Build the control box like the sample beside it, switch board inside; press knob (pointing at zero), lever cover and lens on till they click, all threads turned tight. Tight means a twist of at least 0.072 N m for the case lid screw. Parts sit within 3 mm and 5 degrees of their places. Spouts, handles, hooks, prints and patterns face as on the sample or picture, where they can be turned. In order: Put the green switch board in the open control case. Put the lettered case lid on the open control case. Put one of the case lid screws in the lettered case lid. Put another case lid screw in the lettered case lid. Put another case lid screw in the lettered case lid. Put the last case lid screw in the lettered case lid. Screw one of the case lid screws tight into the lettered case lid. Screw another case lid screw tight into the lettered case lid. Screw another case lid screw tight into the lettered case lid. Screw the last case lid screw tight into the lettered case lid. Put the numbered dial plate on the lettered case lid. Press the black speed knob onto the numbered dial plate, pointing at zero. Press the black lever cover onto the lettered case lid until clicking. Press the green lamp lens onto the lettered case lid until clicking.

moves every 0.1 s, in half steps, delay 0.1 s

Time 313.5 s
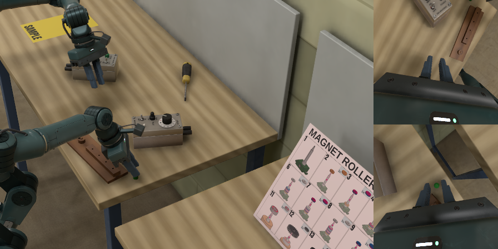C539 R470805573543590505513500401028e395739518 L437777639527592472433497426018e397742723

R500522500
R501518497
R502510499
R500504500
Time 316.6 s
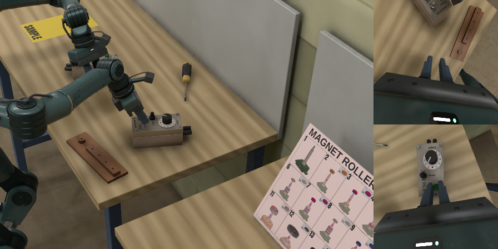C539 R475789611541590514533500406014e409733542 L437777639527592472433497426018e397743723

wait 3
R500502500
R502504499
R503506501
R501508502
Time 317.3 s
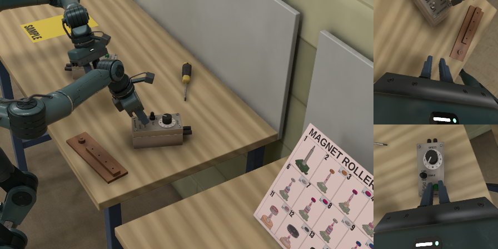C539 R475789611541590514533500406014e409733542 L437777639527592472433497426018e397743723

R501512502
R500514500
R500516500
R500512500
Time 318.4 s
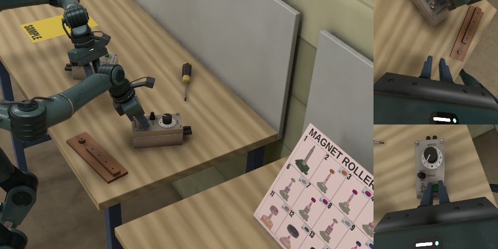C539 R475793611542590514533500406014e409735542 L437777639527592472433497426018e397743723

R502526499
R500534500
R500542500
R499546498
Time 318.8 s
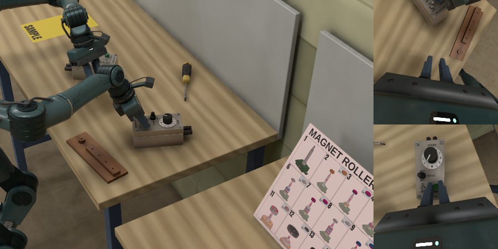C539 R476793611543589515533500406014e409736542 L437777639527592472433497426018e397743723

R499548498
hold
hold
R498542497
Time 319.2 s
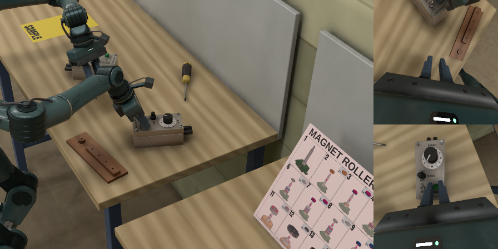C539 R476793611544588515533500406014e409736542 L437777639527592472433497426018e397743723

R498536497
R498524497
R496512497
R496502497
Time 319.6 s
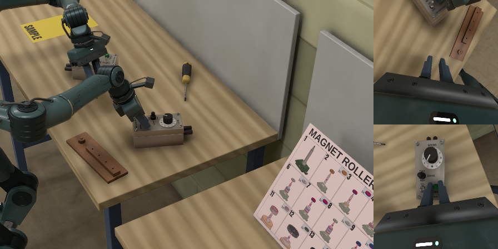C539 R476793612543589515533500406014e409736542 L437777639527592472433497426018e397743723

R496494497
R499492498
R499494498
hold
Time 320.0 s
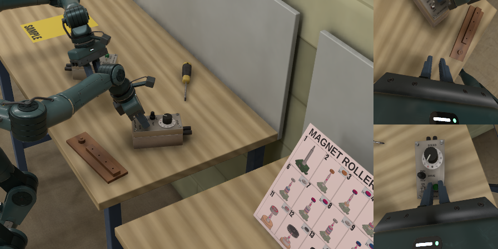C539 R475793611541590514533500406014e409735542 L437777639527592472433497426018e397743723

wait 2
R500500500
R500502500
R500506500
R500508500
hold
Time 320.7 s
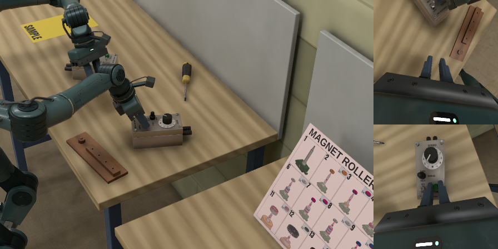C539 R475793611541590514533500406014e409735542 L437777639527592472433497426018e397743723

hold
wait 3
R500504500
hold
hold
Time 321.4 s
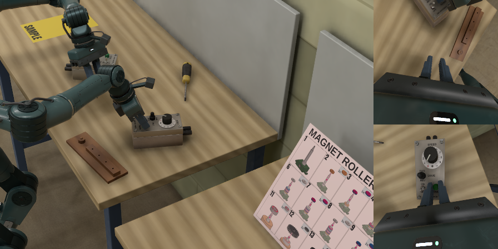C539 R475793611542590514533500406014e409736542 L437777639527592472433497426018e397743723

R500502500500500500510
R500502500500500500508
hold
hold
R500500500
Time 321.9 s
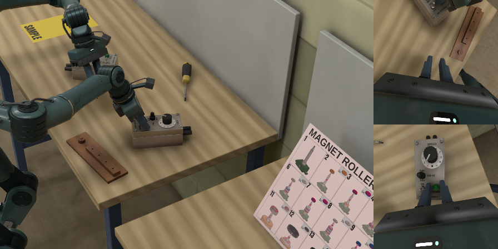C539 R475794611542590514533500406022e409736542 L437777639527592472433497426018e397743723

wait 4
R500498500
hold
hold
hold
R500496500 L500500500500502500540
R500492500 L500500500500502500540
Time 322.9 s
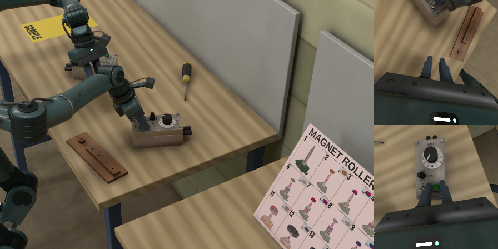C539 R475793611542590514533500406022e409736542 L437777639526592472433497426018e397743723

R500484500 L500500500500500500540
R500476500 L500502500500500500540
R500468500 L500502500500500500540
R498464497500500500540 L500500500500500500540
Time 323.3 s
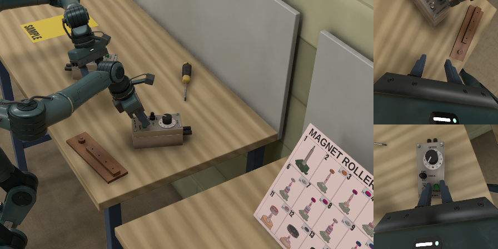C539 R475789611542590515533500406022e409734542 L437777639526592472432497426051e397743723

R490460490498500501540e496474489 L500500500500500500540
R479456482500500500540e489470476 L500500500500500500540
R468450472500500500540 L500500500500500500536
R459454463499500503540
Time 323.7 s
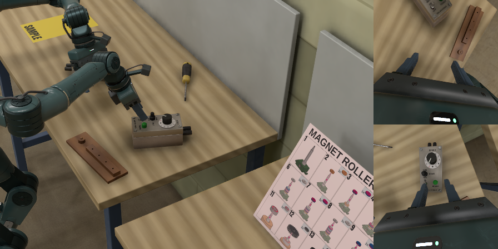C539 R472780608542590514533500406047e408729539 L437778639526592472433497426087e397743723

R459452463500500500540
R463464466500500500540
R473474476500500500540
R483484486500500500532
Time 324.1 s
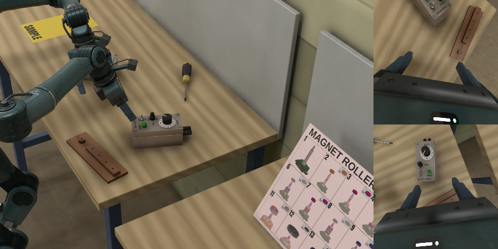C539 R464771601542590514533500406083e403725529 L437777639526592472433497426110e397743723

R492494493
hold
hold
R500500500
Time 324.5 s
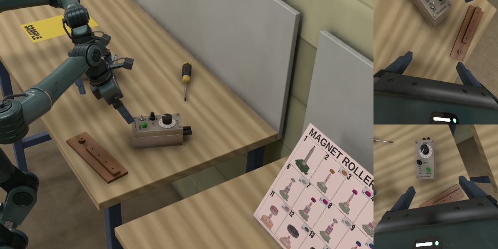C539 R462770599542590514533500406110e401724527 L437777639526592472433497426110e397743723

hold
hold
hold
hold
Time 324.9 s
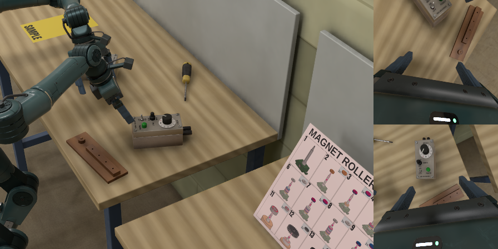C539 R462770599542590514533500406110e401724527 L437777639526592472433497426110e397743723

hold
hold
